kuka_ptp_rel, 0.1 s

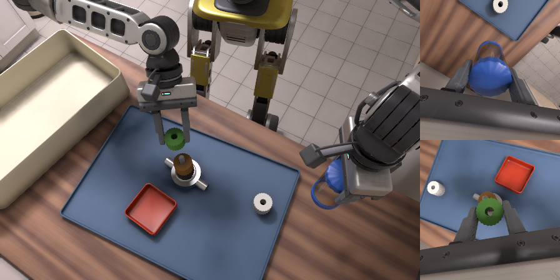R joints 91 30 -95 114 -124 71 70, 482 -33 978, 54 19 -82, 34 -94 0, 41. L joints 95 45 -79 76 -90 104 131, 523 292 1052, 0 0 -100, -98 -17 0, 59. Torso joints 414. Base. Camera 749 144 1590, -41 -15 -90, -26 96 -4

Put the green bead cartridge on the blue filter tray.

R: PTP_REL {A1 -1.14, A2 1.52, A3 -0.77, A4 2.68, A5 -2.11, A6 0.21, A7 1.49}
R: GRIP(37.2)
L: GRIP(49.7)
